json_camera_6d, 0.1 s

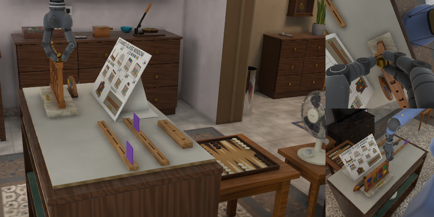R -405 -208 1569, -4 94 33, -99 -7 11, 13, tips 0 -18 177, 15 15 177, -15 20 177. Base. Camera 610, 4 -94 -34
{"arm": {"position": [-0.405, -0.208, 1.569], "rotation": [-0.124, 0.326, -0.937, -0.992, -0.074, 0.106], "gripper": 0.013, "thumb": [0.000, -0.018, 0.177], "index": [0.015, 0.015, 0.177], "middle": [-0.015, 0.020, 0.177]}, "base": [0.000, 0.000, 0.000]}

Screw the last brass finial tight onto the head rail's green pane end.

{"arm": {"position": [-0.408, -0.210, 1.572], "rotation": [-0.509, 0.268, -0.818, -0.860, -0.204, 0.468], "gripper": 0.000, "thumb": [0.000, -0.004, 0.171], "index": [0.015, 0.006, 0.174], "middle": [-0.015, 0.011, 0.174]}, "base": [0.000, 0.000, 0.000]}
